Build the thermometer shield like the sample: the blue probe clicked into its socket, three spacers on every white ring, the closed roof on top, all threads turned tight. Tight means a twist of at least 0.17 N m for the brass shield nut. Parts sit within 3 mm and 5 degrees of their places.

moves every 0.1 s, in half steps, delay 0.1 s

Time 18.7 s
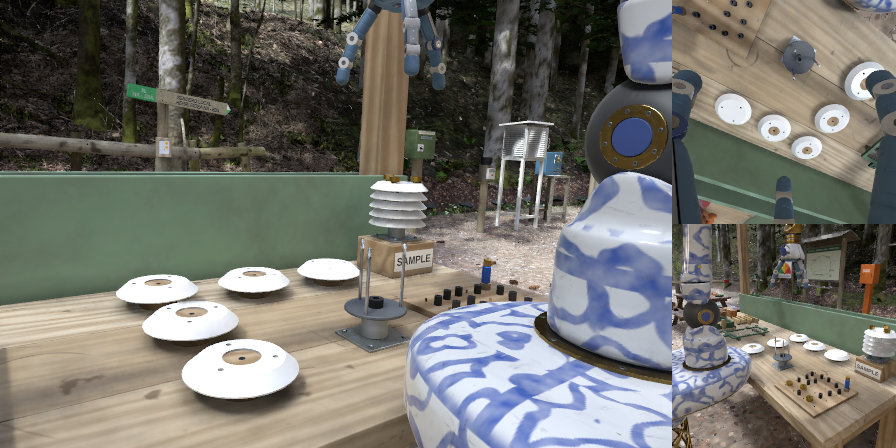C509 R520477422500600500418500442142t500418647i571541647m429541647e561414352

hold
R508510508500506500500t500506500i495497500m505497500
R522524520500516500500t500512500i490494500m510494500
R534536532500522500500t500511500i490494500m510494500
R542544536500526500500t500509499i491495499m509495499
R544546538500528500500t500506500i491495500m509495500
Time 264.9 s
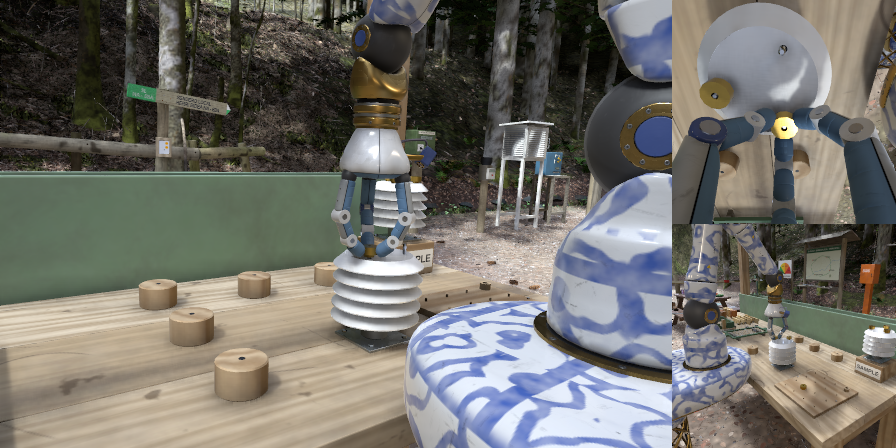C509 R512534404500600500496500400018t500483646i515509646m485508646e551416359

R502498500500608500500
R500498498500608500500
R500498498498608500500
R502498498498610500500
R502498498500608500500
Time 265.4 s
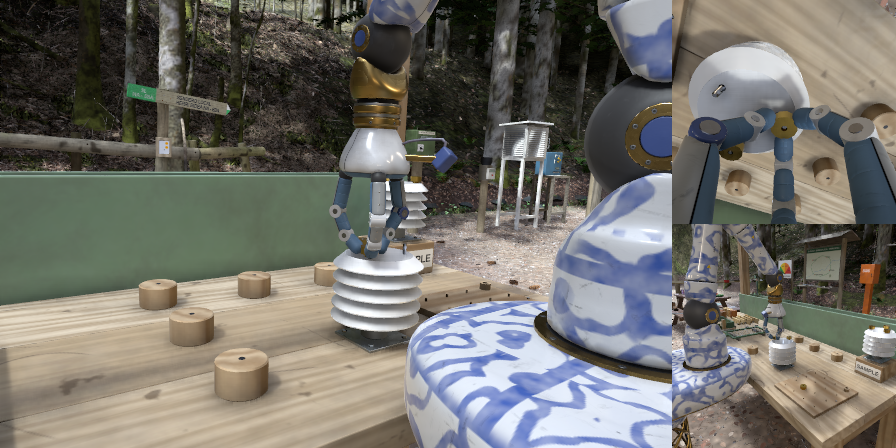C509 R512534404500600500412500452018t500483646i515509646m485508646e550416358

R500498498500608500500
R500498498500608500500
R500498498500610500500
R500498498500608500500
R500498498500610500500
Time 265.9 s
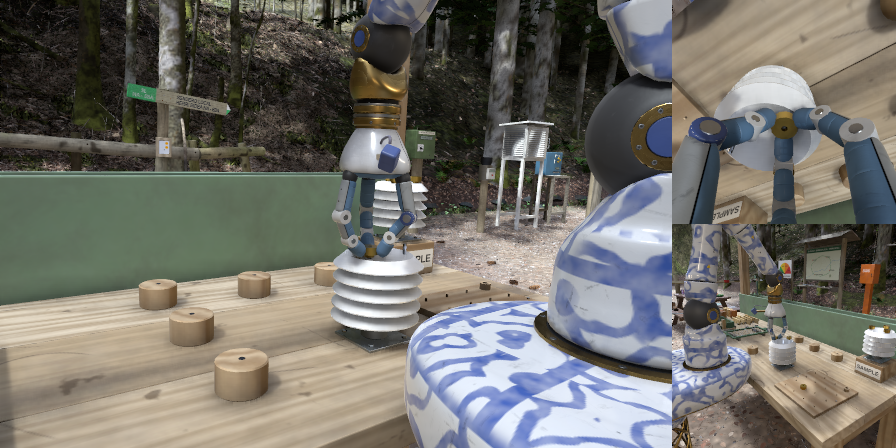C509 R512534404500600500414500551018t500483646i515509646m485508646e550416358

R500498498500608502500
R500498500500608502500
R498498500500608500500
R498498500500608500500
R498498500500610502500
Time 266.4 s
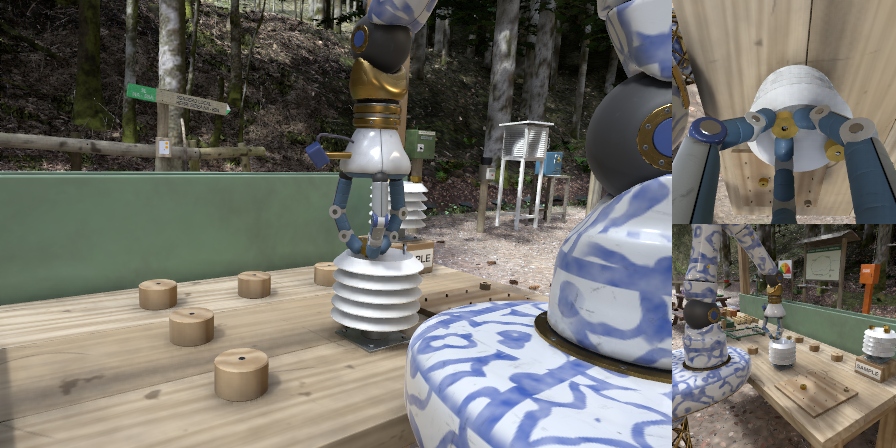C509 R512534404501600500499500600018t500484646i515509646m486508646e549416357

R498498500500610502500
R500498500500610500500
R500498500500608500500
R500498500500608500500e494502490
R500498502502610500500
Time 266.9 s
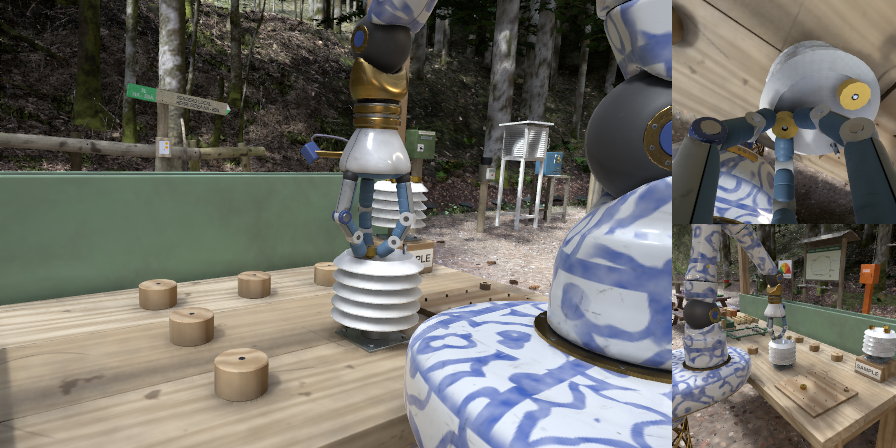C509 R512534404500600500586500552018t500483646i515509646m486508646e549416357

R500498502502608500500
R500498502500608500500
R500498502500610500500
R500498502500602500500
R502498502500564500500
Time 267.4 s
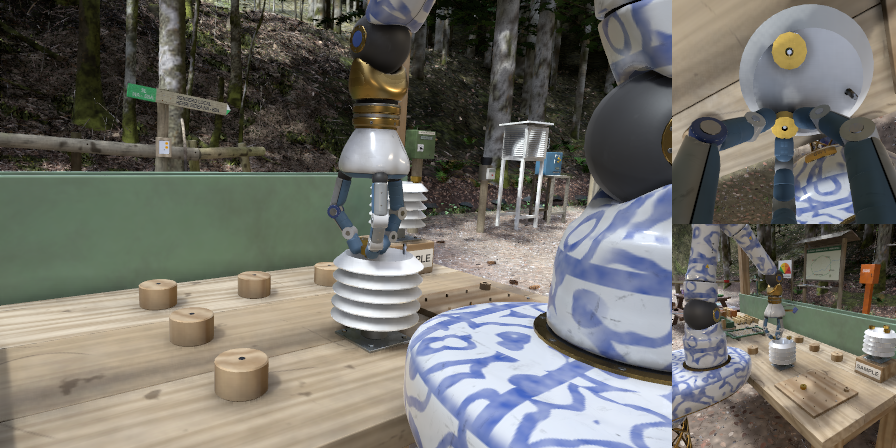C509 R512534404500600500589500454018t500483646i515509646m486508646e547417355

hold
hold
hold
R502498500500496500500t500505498i494497497m506496497
R502498500500492500500t500499500i499500500m501500500
R502498502500484500500i501500500m499501500
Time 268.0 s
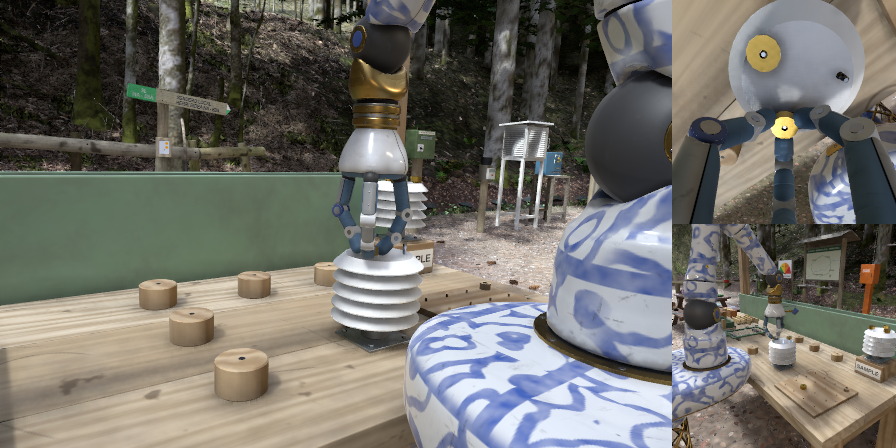C509 R512534404500600500579500438018t500483646i515509646m486508646e547417355

R502498502500470500500t500499500i502501500m499501500
R500498500500440500500t500498500m499501500
R500500500500410500500i503501500m499501500
R500500500500396500500i501500500m499501499
R500500500500394500500t500498500i501500500m498501500
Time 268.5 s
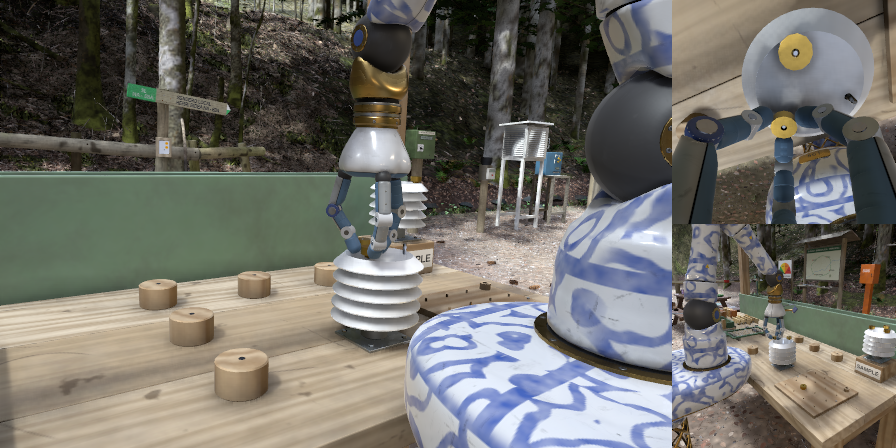C509 R512534404500600500598500480024t500480647i518510646m483510647e547416356

R500498500500394500500i501501500
R500498500500394500500
R500500500500394500500t500499500m499501500
R500500500500394500500
R500500500500394500500
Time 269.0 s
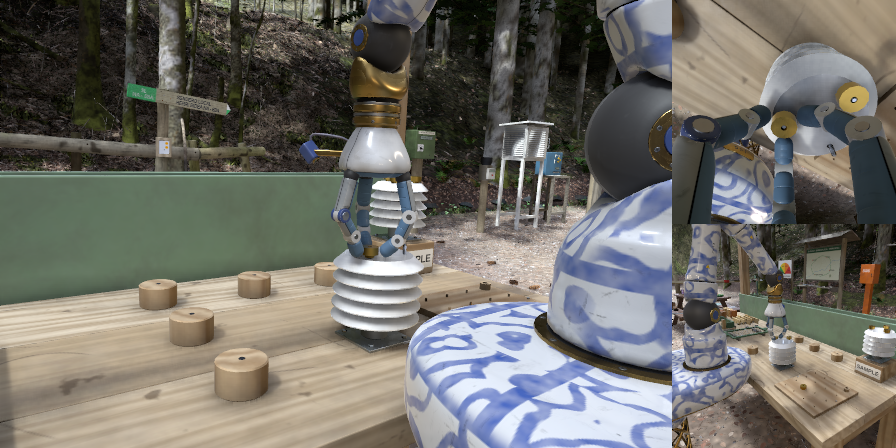C509 R512534404500600500570500572028t500478647i519511646m481511647e549416356

R500500500500394500500
R500500500500394500500
R500500500500394500500
R500500500500394500500
R500500500500394500500
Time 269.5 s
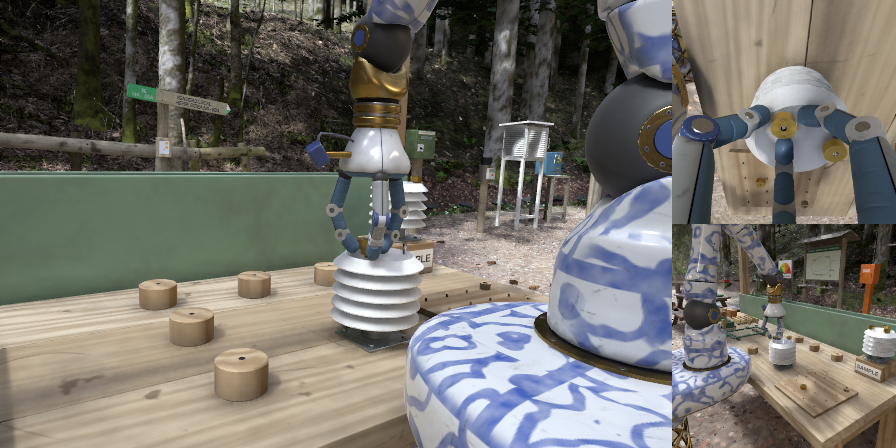C509 R512534404500600500467500594029t500478647i519511646m481511646e550416357

R502500500500394498500
R500500500500394498500
R500500500500394500500
R500500500500394500500
R500498500500394500500
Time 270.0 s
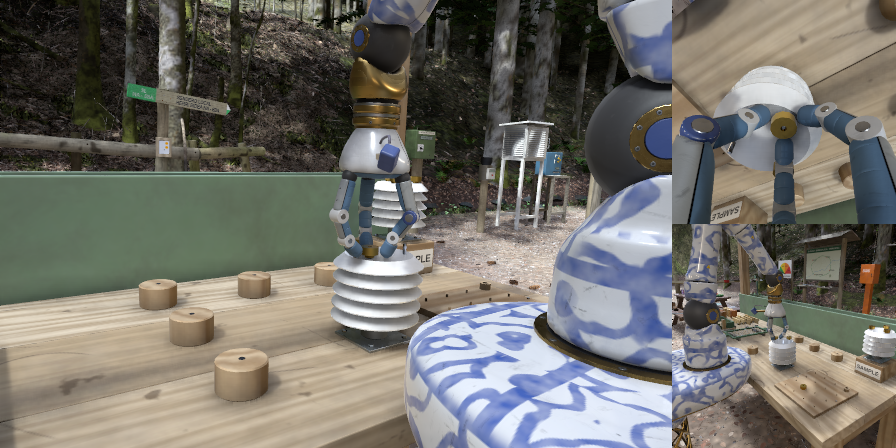C509 R512534404500600500405500532029t500478647i519511646m481511646e550416358

R500498500500394500500
R500500500500394500500
R500500500500394500500
R500500500500392500500
R500500500500394500500
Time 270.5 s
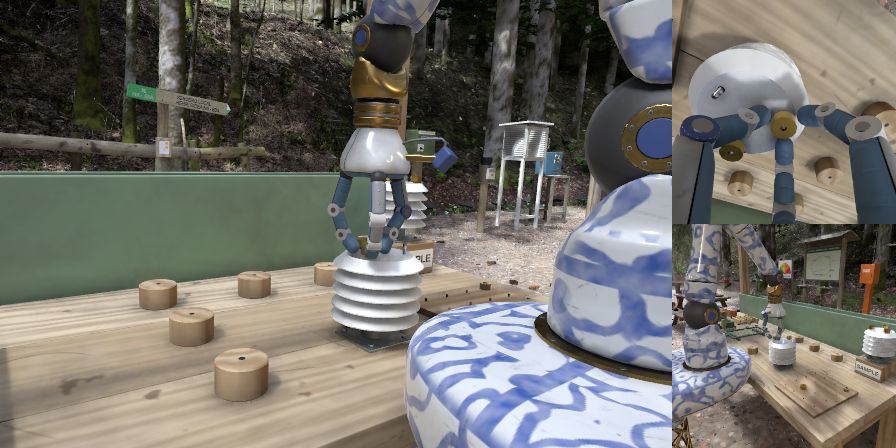C509 R512534404500600500423500437029t500478647i519511646m481511646e551416358

R500500500500394500500
R500500500502394500500
R500500500502394500500
R500498500500402500500
R500498500500440500500
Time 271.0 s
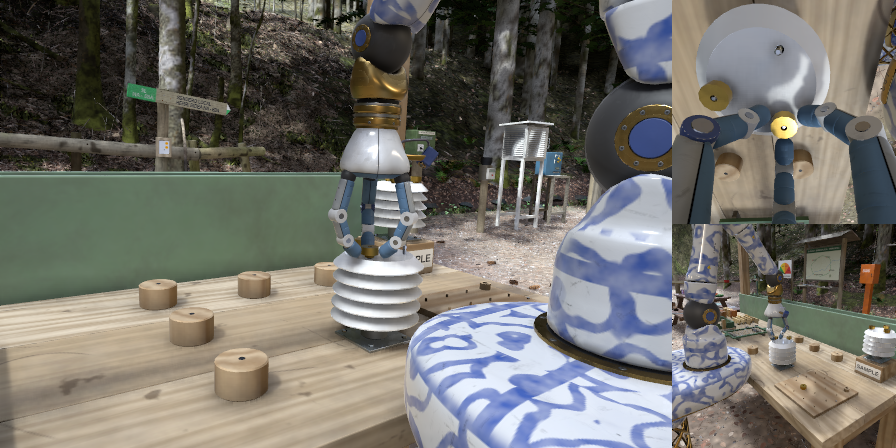C509 R512534404500600500513500401029t500478647i519511646m481511646e551416359

R502500500500478500500
hold
R500500500
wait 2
Rt500505500i497498501m504497500
hold
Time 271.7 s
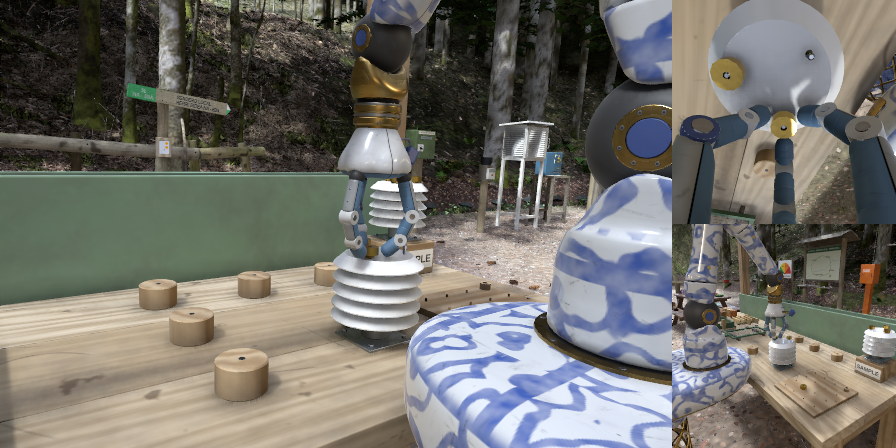C509 R512534404500600500539500408029t500478647i519511646m481511646e552416359

Rt500505500i496498500m504497500
Rt500505500i495497500m504498500
Rt500501500i499499500m501500500
Rt500505498i494496497m506497497
Rt500509495i489494493m511494494
Rt500512494i486492492m514492492
R500500500500526500500
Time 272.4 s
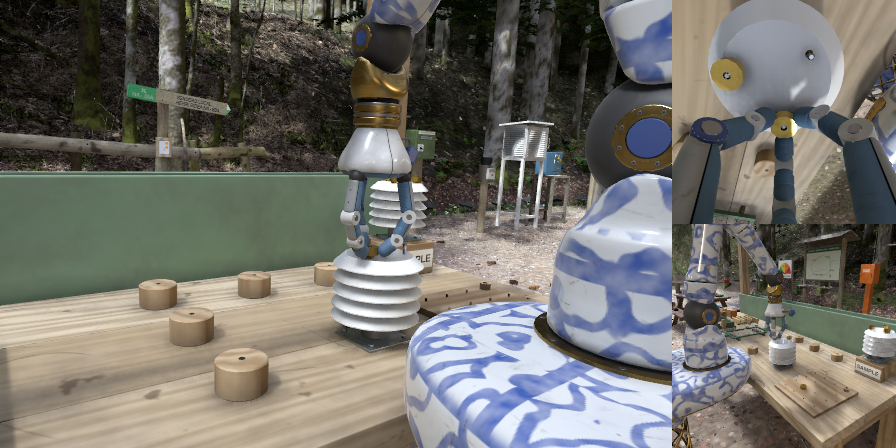C509 R512534404500600500539500408019t500483647i515509647m485509646e552416359

R500498500500568500500
R500498500500598500500m512491493
R500498500500606500500e492500494
R500498500500608500500
R500498500500610500500
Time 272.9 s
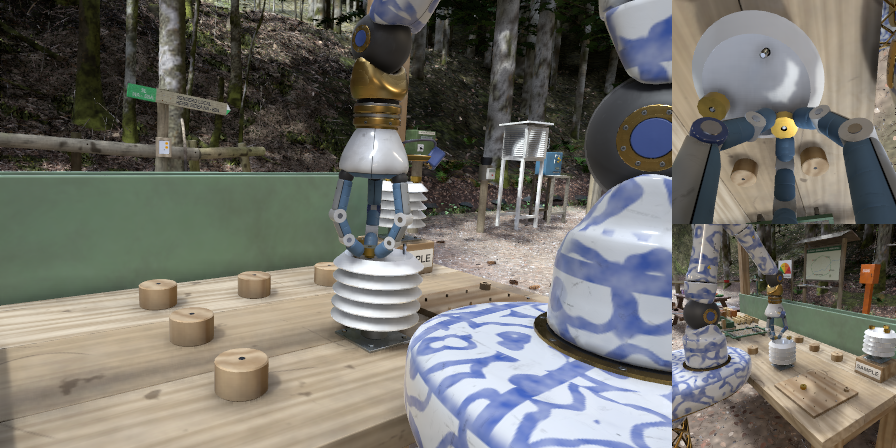C509 R512534404500600500476500403018t500483646i515509646m486509646e551416358

R502498500500608500500
R500498500500608500500
R500498498500610500500
R502498498500610500500
R500498500500608500500m511490493
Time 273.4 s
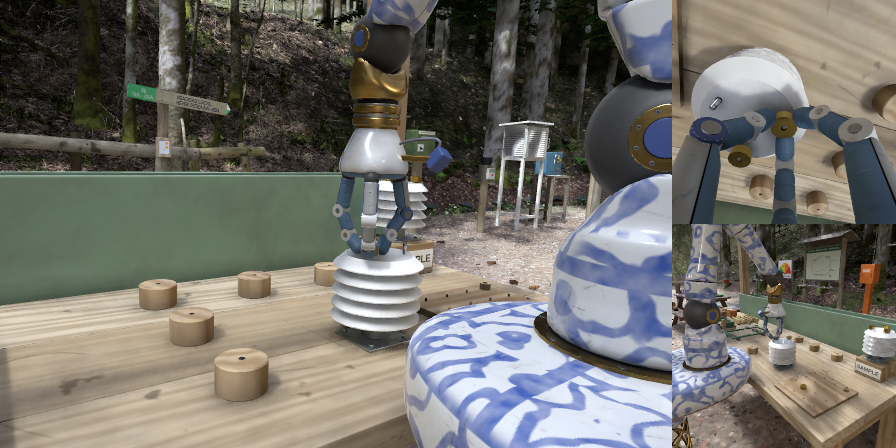C509 R512534404500600500404500471018t500483646i515509646m486509646e550416358

R500498500498608502500
R500498500500608502500
R500498498500610500500
R500498498500608500500
R500498500500608500500
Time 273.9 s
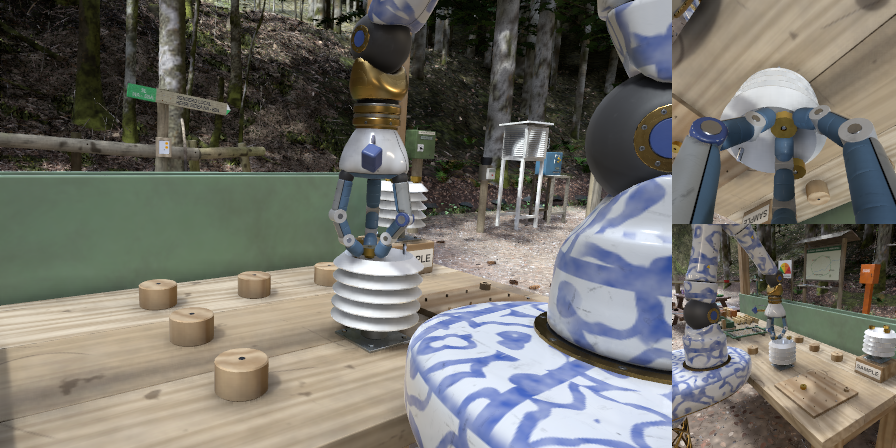C509 R512534404500600500426500568018t500483646i515509646m486509646e549416357

R500498500500608500500
R500498500500610502500
R500498500500610502500
R500498498500608500500
R500498500500608500500
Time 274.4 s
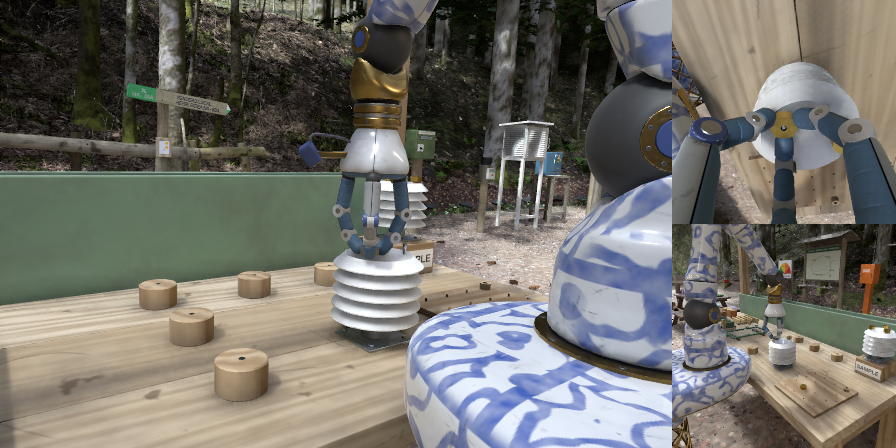C509 R512534404500600500520500598018t500483646i515509646m486508646e549416357

R500498500500608500500
R500498500500610500500
R500498500500608500500
R500498500502608500500
R500498500502610500500
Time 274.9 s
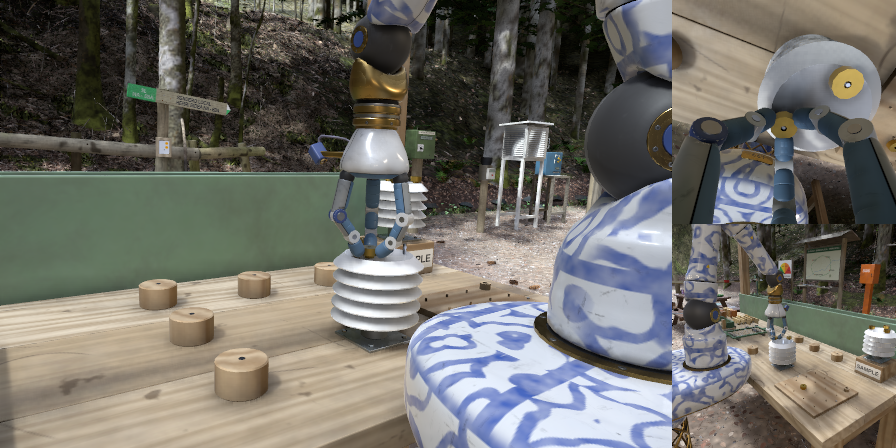C509 R512534404500600499594500534018t500483646i515509646m486508646e548416357

R500496500500608500500e494500492
R500496500500606500500i488491494m511490493
R500498500500584500500
R500498500500542500500
hold
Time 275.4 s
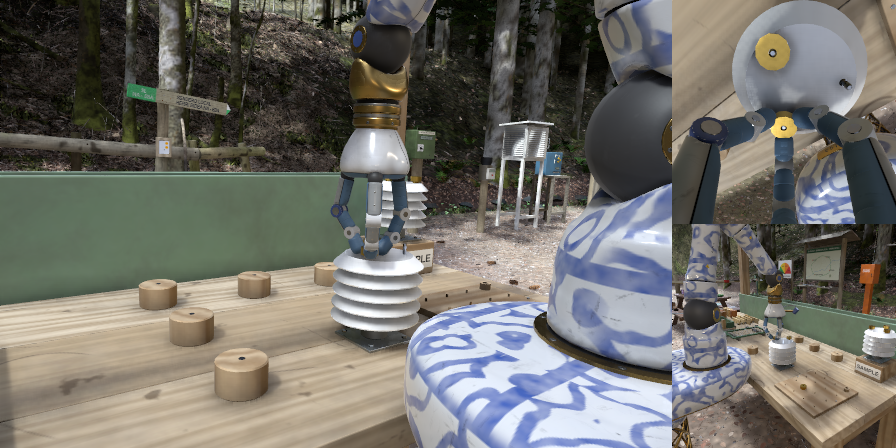C509 R512534404500600500582500443018t500483647i515508647m486508646e547416355

hold
R500498500500496500500t500508496i491494495m508492495
R500498500500492500500t500503499i497498499m503497499
R500498500500484500500t500499500i501500500m500501500
R500498500500470500500t500499500i501501500m499501500
